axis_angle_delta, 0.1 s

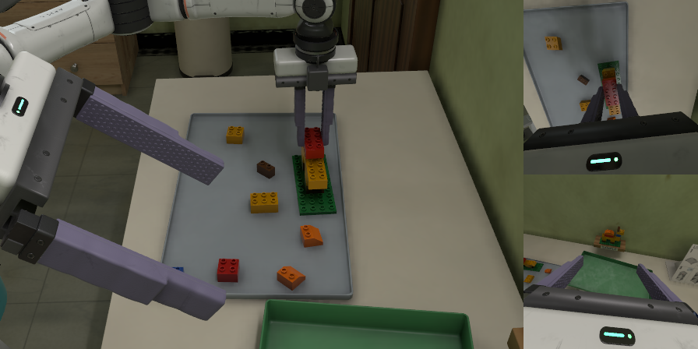R 458 -74 439, 78 14 -61, 18 -98 0, 128. L 512 505 96, 0 0 -100, 99 17 0, 30. Base. Camera 551 -408 774, -11 76 -64, 99 12 -3

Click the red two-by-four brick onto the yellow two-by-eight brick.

right position: 0.0 0.0 0.0
left position: 0.0 0.0 0.0; rotation: -0.18 -0.28 -0.94 0.1; gripper: 2.1
base: 0.0 0.0 0.0
